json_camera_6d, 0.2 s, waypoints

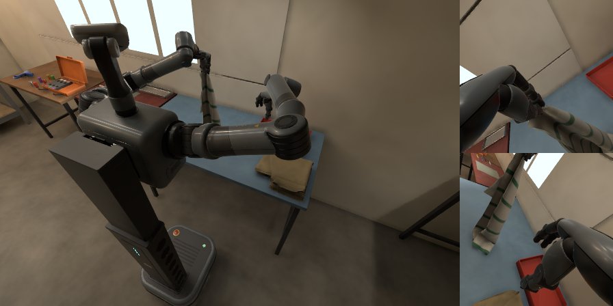R 160 -205 984, -7 59 81, -32 -78 54, 72, tips 17 3 123, 28 91 124, 6 91 124, -17 91 121. L -121 -425 1074, 7 60 80, -42 74 -52, 0, tips 13 -39 123, 23 -47 124, 6 -50 126, -13 -48 121. Base. Camera 965, 1 -71 -70
{"right": {"position": [0.160, -0.205, 0.984], "rotation": [-0.943, 0.223, -0.247, -0.325, -0.779, 0.536], "gripper": 0.072, "thumb": [0.017, 0.003, 0.123], "index": [0.028, 0.091, 0.124], "middle": [0.006, 0.091, 0.124], "ring": [-0.017, 0.091, 0.121]}, "left": {"position": [-0.121, -0.425, 1.074], "rotation": [0.904, 0.301, -0.305, -0.423, 0.744, -0.517], "gripper": 0.000, "thumb": [0.013, -0.039, 0.123], "index": [0.023, -0.047, 0.124], "middle": [0.006, -0.050, 0.126], "ring": [-0.013, -0.048, 0.121]}, "base": [0.000, 0.000, 0.000]}

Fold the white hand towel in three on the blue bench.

{"right": {"position": [0.161, -0.204, 0.984], "rotation": [-0.948, 0.212, -0.238, -0.311, -0.780, 0.542], "gripper": 0.072, "thumb": [0.017, 0.002, 0.123], "index": [0.028, 0.091, 0.124], "middle": [0.006, 0.092, 0.124], "ring": [-0.017, 0.091, 0.121]}, "left": {"position": [-0.121, -0.425, 1.074], "rotation": [0.903, 0.302, -0.305, -0.423, 0.744, -0.517], "gripper": 0.000, "thumb": [0.021, -0.068, 0.110], "index": [0.022, -0.031, 0.116], "middle": [0.006, -0.039, 0.120], "ring": [-0.012, -0.048, 0.121]}, "base": [0.000, 0.000, 0.001]}
